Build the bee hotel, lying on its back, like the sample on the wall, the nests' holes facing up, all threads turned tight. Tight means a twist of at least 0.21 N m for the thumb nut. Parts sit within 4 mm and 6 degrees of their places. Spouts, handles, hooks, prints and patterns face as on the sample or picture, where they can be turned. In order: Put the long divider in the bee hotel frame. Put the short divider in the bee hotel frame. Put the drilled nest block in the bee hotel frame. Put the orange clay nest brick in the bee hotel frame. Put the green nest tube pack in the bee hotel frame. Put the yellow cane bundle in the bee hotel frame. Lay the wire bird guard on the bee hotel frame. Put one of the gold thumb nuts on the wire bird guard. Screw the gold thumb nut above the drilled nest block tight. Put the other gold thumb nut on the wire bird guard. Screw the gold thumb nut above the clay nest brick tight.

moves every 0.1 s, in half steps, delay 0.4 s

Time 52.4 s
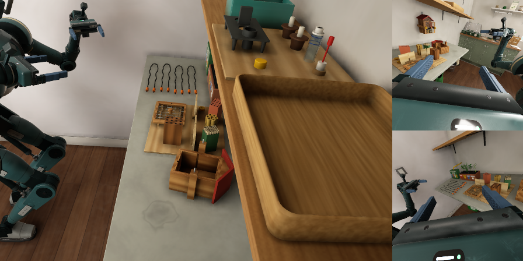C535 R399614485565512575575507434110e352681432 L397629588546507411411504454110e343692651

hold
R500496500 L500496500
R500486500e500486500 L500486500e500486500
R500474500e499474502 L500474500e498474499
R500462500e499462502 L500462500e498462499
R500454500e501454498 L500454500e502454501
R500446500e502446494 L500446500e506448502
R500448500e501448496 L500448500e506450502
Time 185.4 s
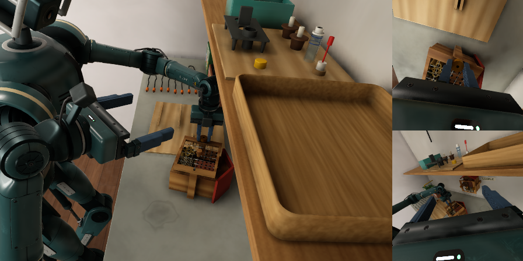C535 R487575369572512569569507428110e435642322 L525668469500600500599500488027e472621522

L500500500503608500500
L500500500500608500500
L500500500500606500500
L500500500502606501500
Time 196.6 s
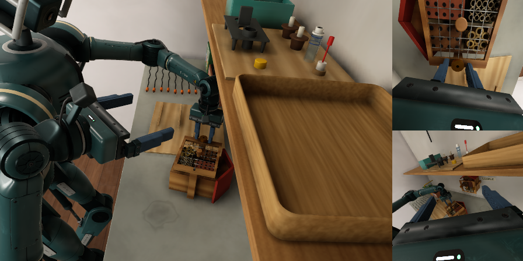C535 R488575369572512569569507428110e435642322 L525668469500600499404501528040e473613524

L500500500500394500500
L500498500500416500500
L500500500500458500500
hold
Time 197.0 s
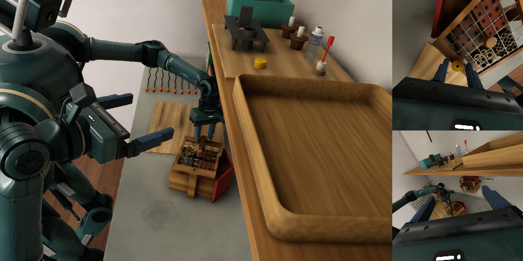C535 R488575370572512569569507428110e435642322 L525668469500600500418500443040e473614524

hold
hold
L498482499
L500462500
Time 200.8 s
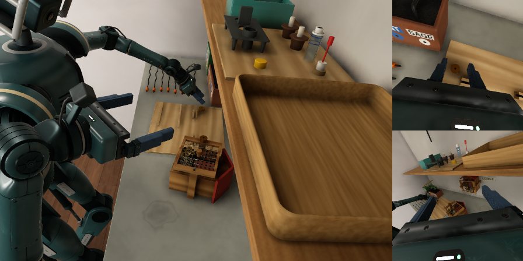C535 R487575369572512569569507428110e435642322 L530685567571571502503500400048e420622572

L501532498
L500518500
hold
hold
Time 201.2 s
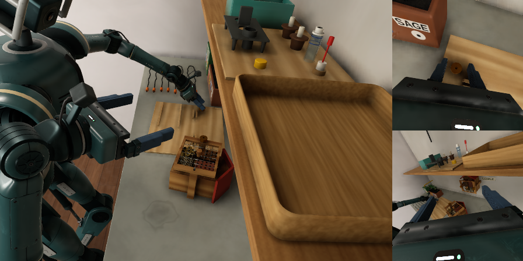C535 R488575370572512569569507428110e435642322 L532696567570571501502499400048e425625570

L498500499500500500460
L500500500500500500460
L500500500500500500460
L500498500500500500467
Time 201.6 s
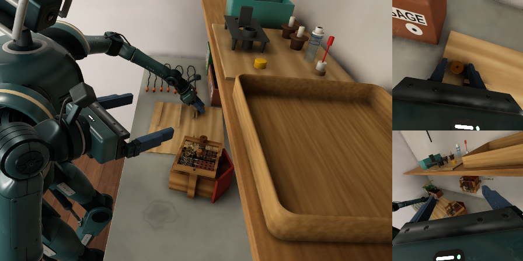C535 R488575369572512569569507427110e435642322 L532698567570571501502499400048e425627570

hold
hold
hold
hold
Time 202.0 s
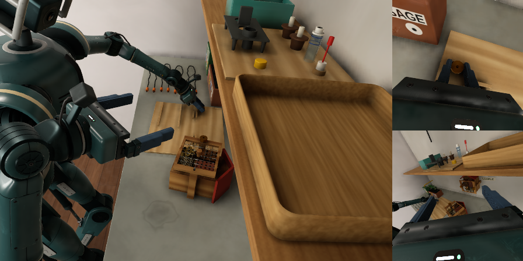C535 R488575370572512569569507428110e435642322 L532698567570571501502499400028e425627570

L500484500
L500466497
L498442479
L497430456500502500500
L495434431
L493446409500504500500
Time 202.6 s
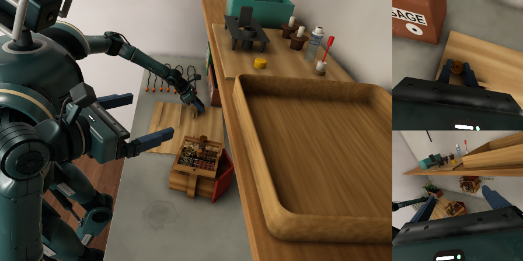C535 R488575370572512569569507428110e435642322 L531697567570571501502499400028e425626570

L492456399
L492460397500504500500
L493464395500504500500e523502492
L492464397500506500500e530502489
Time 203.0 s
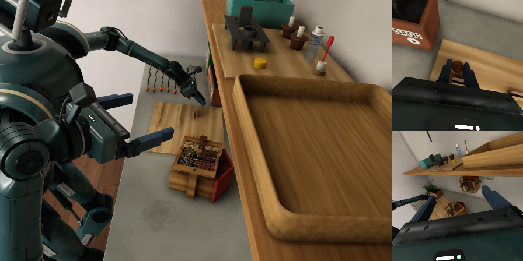C535 R487575369572512569569507428110e435642322 L531684558570571500501499400028e422622572

L491466394e535508485
L491468394500504500500e541514480
L491470394500504500500e547514474
L491472394500504500500e552512471
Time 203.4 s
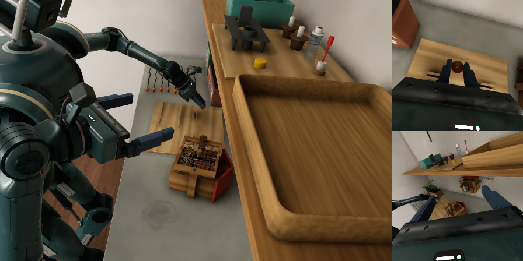C535 R488575370572512569569507428110e435642322 L529675536570571499498500400028e425622571

L491474394498506499500e556516461
L490476393e560516456
L491478391500504500500e564518447
L491480391500506500500e564518440
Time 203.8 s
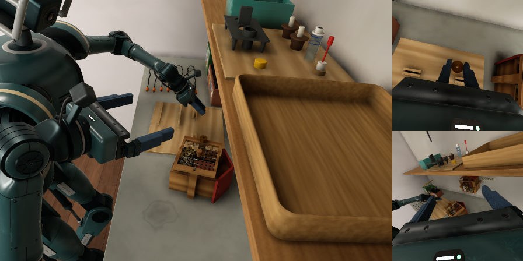C535 R488575369572512569569507427110e435642322 L527668514570571497495500400028e433625567

L491484391e564514433
L491488391500504500500
L491490391500504500500
L489492390500506500500
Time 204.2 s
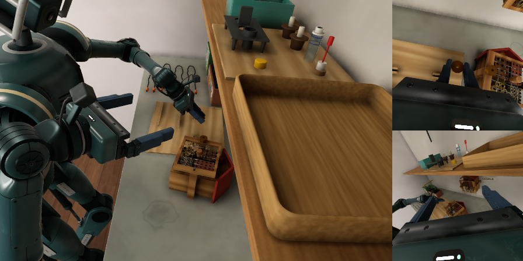C535 R488575370572512569569507427110e435642322 L525662491570571494492500400028e446628558

L489494390
L491496391500504500500
L491498394500504500500
L491500401500504500500
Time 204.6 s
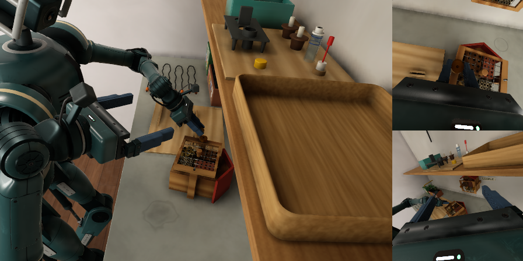C535 R488575369572512569568507427110e435642322 L523659465570571491488500401028e462632537

L492502421500504497500e520494433
L493506444e515484457
L496508468500502500500e512482476
L499512484e507488490
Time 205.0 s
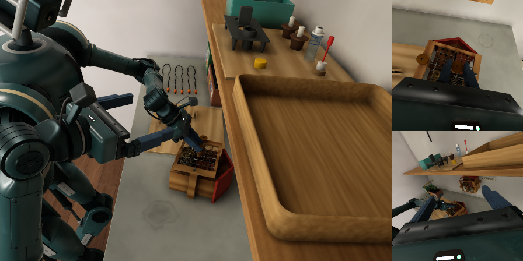C535 R488575369572512569568507427110e435642322 L521658444569571490486500401028e469633522

L501512496e502496501
L498510499
hold
hold
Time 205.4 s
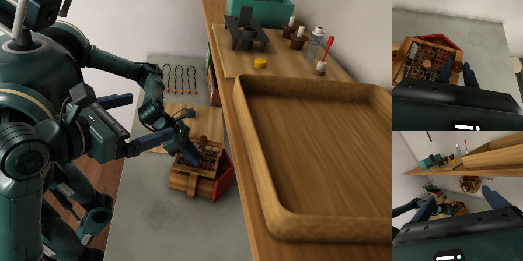C535 R488575369572512569569507427110e435642322 L519660431570571489484500401028e472631511

hold
hold
hold
hold
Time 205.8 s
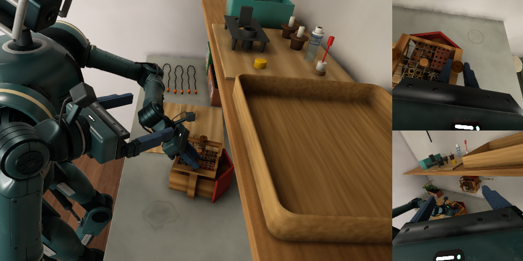C535 R488575369572512569569507428110e435642322 L519662431570571489484500401028e473630511

hold
L500502500
L499504502
L499506502
L498508503497500500500
L498510503
L499508502
L499508502
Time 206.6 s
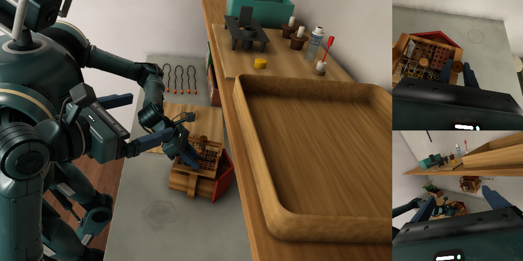C535 R488575369572512569569507428110e435642322 L519662431570571488484500401028e472631511

L500508500
L500508500
L500508500
L500508500
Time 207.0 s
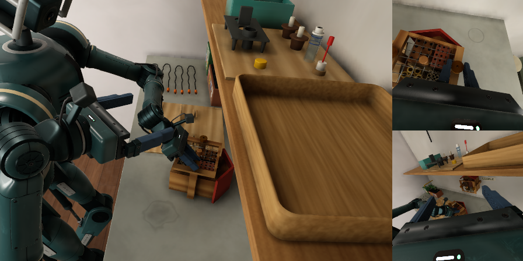C535 R488575370572512569569507428110e435642322 L519664431569571488484499401028e472632512

L500508500
hold
L500500500
hold
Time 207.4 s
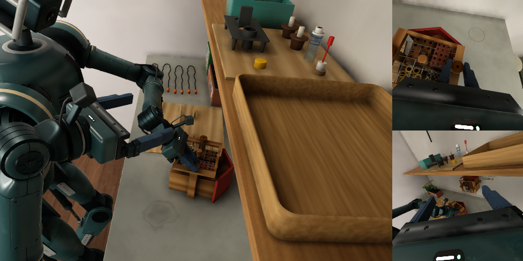C535 R488575369572512569569507428110e435642322 L519666431569571488484499401028e472633512

hold
hold
hold
hold
L500500500500500500516
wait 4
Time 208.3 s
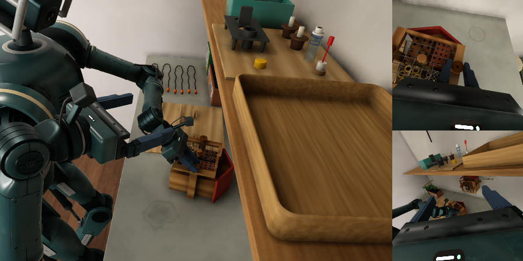C535 R488575369572512569569507428110e435642322 L519666431569571488484499401028e471633512

L500500503500498503500
L500502503501494508500
L499502502502488518500
L499502502503484527500
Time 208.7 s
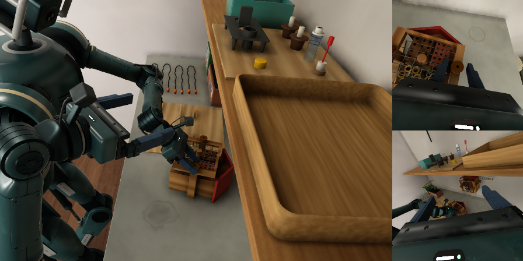C535 R488575369572512569569507428110e435642322 L519666431569571488484499401044e471633512

L499502502502480528500
L496504502501480530500
L496504502500480532500
L497502500500480532500
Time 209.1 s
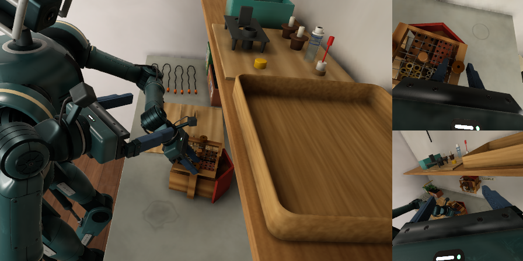C535 R488575370572512569569507427110e435642322 L519667432563577493490499401044e472633510

L497502500498480530500
L496502499497480529500
L494502501497480529500
L496500499495480531500
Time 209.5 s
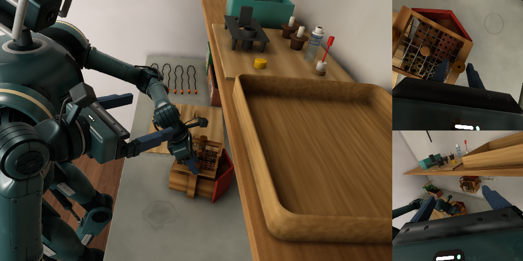C535 R488575370572512569569507427110e435642322 L518668432542591502507499400044e473631501

L497500498494478530500
L497500498492480529500
L496500499493484524500e502486490
L498500499493486517500
